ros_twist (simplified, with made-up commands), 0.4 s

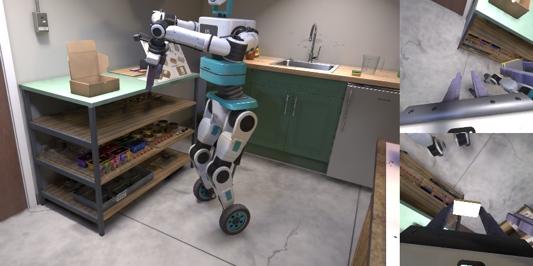R 444 82 1013, 16 -8 -98, 43 90 0, 79. L 529 225 998, 5 -37 -93, -48 -82 30, 30. Base. Camera 917 1508 1307, -42 -83 -37, -90 43 5

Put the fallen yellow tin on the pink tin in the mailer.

right_twist: {linear: {x: 0.000, y: -0.003, z: 0.000}, angular: {x: 0.00, y: 0.00, z: 0.00}}
right_gripper: {position: 0.069}
left_twist: {linear: {x: 0.001, y: -0.004, z: 0.001}, angular: {x: 0.00, y: 0.00, z: 0.00}}
left_gripper: {position: 0.030}
cmd_vel: {linear: {x: 0.204, y: -0.021}, angular: {z: -0.495}}
